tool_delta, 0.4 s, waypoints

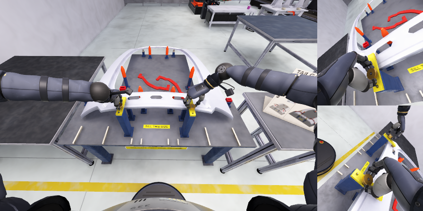R 184 484 403, 1 100 0, -99 1 -13, 25, tips 13 26 124, 23 66 125, 5 64 124, -10 40 60, -21 40 54. L -215 484 406, 0 100 -2, 15 -1 -99, 25, tips 15 -26 124, 24 -67 125, 6 -67 125, -10 -40 60, -21 -39 54. Base. Head 0 50. Camera 773, 0 77 64, 100 0 0

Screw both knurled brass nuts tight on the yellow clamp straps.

R502501499499501569486t505521494i499490497m500493497r500500499l500501498 L501500500500500570486t503478493i498511497m500510496r500499497l500499498 B500500500
